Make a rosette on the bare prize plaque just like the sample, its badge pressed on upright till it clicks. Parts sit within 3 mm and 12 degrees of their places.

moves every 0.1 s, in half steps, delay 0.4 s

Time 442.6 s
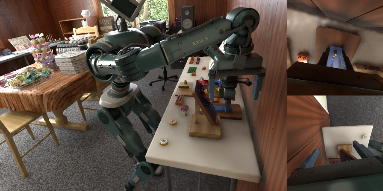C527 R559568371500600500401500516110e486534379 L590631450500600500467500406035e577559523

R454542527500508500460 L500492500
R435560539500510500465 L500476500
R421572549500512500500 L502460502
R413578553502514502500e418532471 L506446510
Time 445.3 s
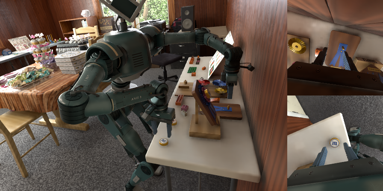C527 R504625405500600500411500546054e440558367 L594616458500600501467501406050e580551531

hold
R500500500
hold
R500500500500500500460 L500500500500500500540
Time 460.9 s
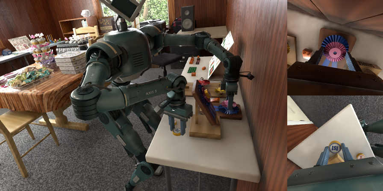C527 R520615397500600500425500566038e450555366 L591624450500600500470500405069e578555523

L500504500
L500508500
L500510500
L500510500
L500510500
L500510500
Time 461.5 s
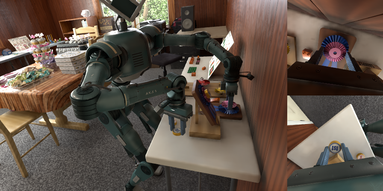C527 R520615397500600500425500566038e450554366 L591624450500600500470500405069e578555523

L500510500
L500508500
L500508500
L500510500
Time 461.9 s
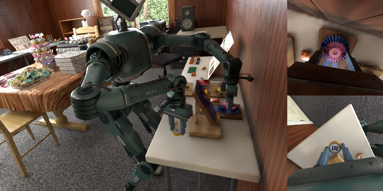C527 R520615397500600500425500566038e450554366 L591626450500600500470500405069e578556523

hold
L500500500
hold
hold
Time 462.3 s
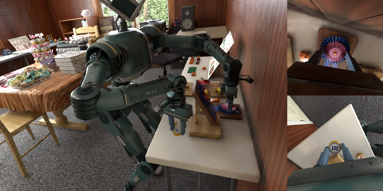C527 R520615397500600500425500566038e450554366 L591628450500600500470500405069e577557522

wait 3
L500500500500500500515
R502494498
R502482498 L500498500
R508452492 L500494500
R512422486 L500488500
R518392482 L502474504
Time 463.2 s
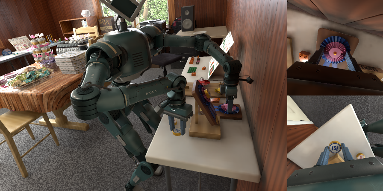C527 R520615397500600500425500566038e450555366 L591628450500600499470500405071e577558522

R522374480 L504460512
R524368480e530448505 L509456536
R526372482500502500500 L515460562
R538392501500506500500e550446513 L522472592502500500500
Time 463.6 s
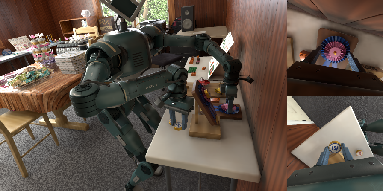C527 R521605395500600500425500566038e451551366 L591627450500600499470500405084e577557522

R552420523500512500500e560432521 L528486614
R573456551500522500500e574436529 L530494627
R589484576500532500500e595458540 L530496627
R599502588500536500500e609476550 L530496627
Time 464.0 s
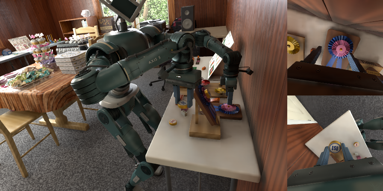C527 R526577391500600500425500567038e457541367 L593619457500600499470500405084e580553531

R600508592498536500500e607484560 L530496621
R600512592500534498500e603490568 L524494604
R596520590500534498500e595498574 L519496582
R587546579500532498500e583514569 L511498550
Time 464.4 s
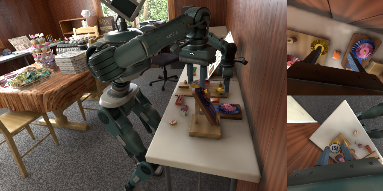C527 R541565401500600500437500578038e473529373 L599616484501600500470500405084e580550556

R575572571500528498500e571530563 L506500524
R565596561500524498500e559544555
R557612555500524498500e553562551
R555620553500522500500
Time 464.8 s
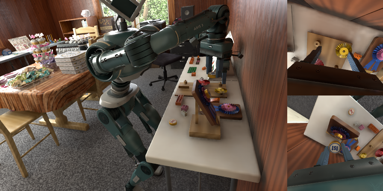C527 R563568421499600500460500592038e496526388 L605615506500600500470500405084e574549574

R555620551500522500500
R553618551500522498500
R547612547500520498500
R535592535500514498500
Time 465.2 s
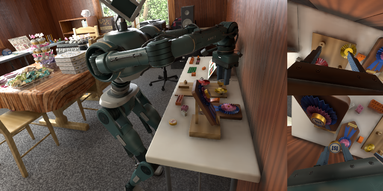C527 R577587436500600500479500598038e510536401 L605615509500600500470500405084e573549577

R524570520500510498500
R512540508 L500500500
R504518502
hold
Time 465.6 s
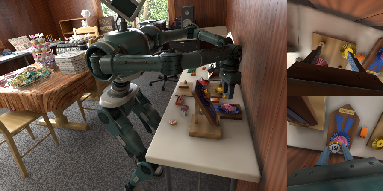C527 R588611447499600500495500600038e519550418 L605615509500600500470500405084e573549576

R500502500
hold
hold
hold
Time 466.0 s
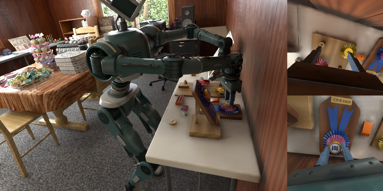C527 R592621450500600500499500600038e521556425 L606615509500600500470500405084e573549576

R500502502
R502506502
R504508504
R504508504
R502510502
R502510500
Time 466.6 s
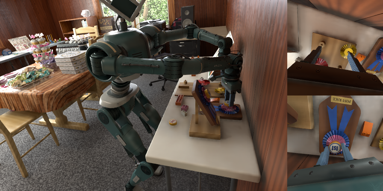C527 R592622450500600500499500600038e521556426 L605615509500600500470500405084e573549576

R500510500
R500510500
R500510500
R500510500
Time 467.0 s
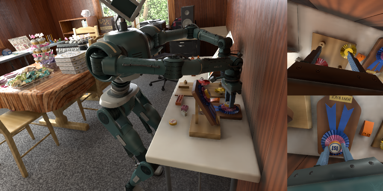C527 R592624451500600500499500600038e521558428 L606615509500600500470500405084e573549576

R500512500
R500518500
R500522500 L502502500
R500526500
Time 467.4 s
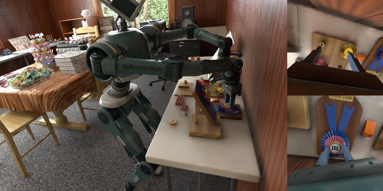C527 R592626451500600500499500600038e521559428 L605615509500600500470500405084e573549576

R500530500
R500534500
R500538500
R504504500
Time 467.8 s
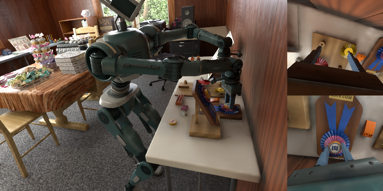C527 R593626451500600500499500600038e521559429 L605615510500600500470500405084e573549576

R502504500
hold
hold
hold
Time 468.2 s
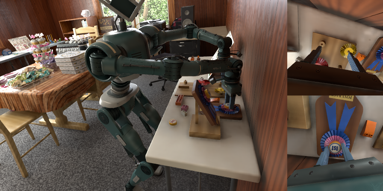C527 R593626451500600500499500600038e521559430 L605615510501600500470500405084e573549576

hold
R496502500500500500522
R496500500
R498496500
R498486500
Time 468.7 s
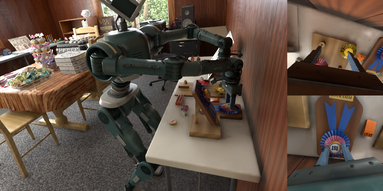C527 R593626451500600500499500600038e521559429 L606615509500600500470500405084e573549576

R490466500
R480444498
R458426495
R436418495e471450414
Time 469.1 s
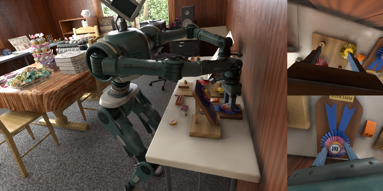C527 R593626451500600500499500600059e521559428 L606615509500600500470500405084e573549576

R428418491e469450419
R430430493e465458433
R450452495
R474476498
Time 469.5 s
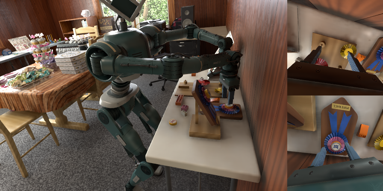C527 R588615451501600500499500600060e519553418 L606615509500600500470500405084e573549576

R490490500
R496498500500498502500
hold
hold
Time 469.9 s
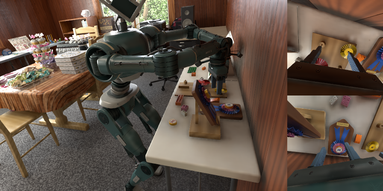C527 R574600449501600500499500600060e512544404 L606615509500600500470500405084e573550576

hold
hold
hold
hold
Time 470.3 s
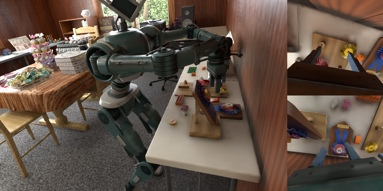C527 R573599449500600500498500600060e512544403 L606615509500600500470500405084e573549577

hold
hold
hold
hold
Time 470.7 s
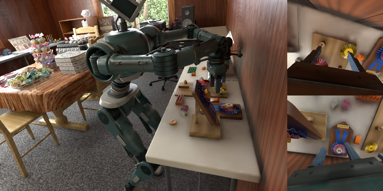C527 R573599449500600500498500600060e512544403 L606615509500600500470500405084e573549577

hold
hold
hold
hold
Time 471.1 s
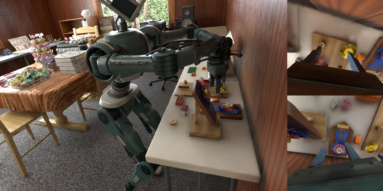C527 R573599449500600500498500600060e512544403 L606615509500600500470500405084e573549577

done
